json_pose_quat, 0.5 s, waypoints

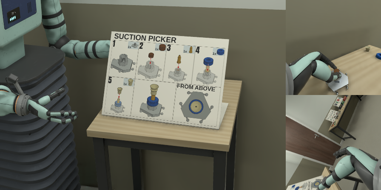R 362 -220 191, 69 71 10, 69 -61 -40, 81, tips 13 -10 103, 18 89 104, 3 90 105. L 434 335 51, 62 1 -79, 2 -100 0, 5, tips 14 -27 105, 13 -51 105, 6 -38 54. Base. Camera 1040 -1273 827, -34 82 -45, 93 36 -5
{"right": {"position": [0.362, -0.220, 0.191], "rotation": [0.423, -0.658, -0.130, -0.610], "gripper": 0.081, "thumb": [0.013, -0.010, 0.103], "index": [0.018, 0.089, 0.104], "middle": [0.003, 0.090, 0.105]}, "left": {"position": [0.434, 0.335, 0.051], "rotation": [0.002, -0.946, -0.008, -0.325], "gripper": 0.005, "thumb": [0.014, -0.027, 0.105], "index": [0.013, -0.051, 0.105], "middle": [0.006, -0.038, 0.054]}, "base": [0.000, 0.000, 0.000]}

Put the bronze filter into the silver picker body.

{"left": {"position": [0.435, 0.336, 0.043], "gripper": 0.000, "thumb": [0.015, -0.032, 0.104], "index": [0.014, -0.047, 0.104], "middle": [0.006, -0.037, 0.056]}}
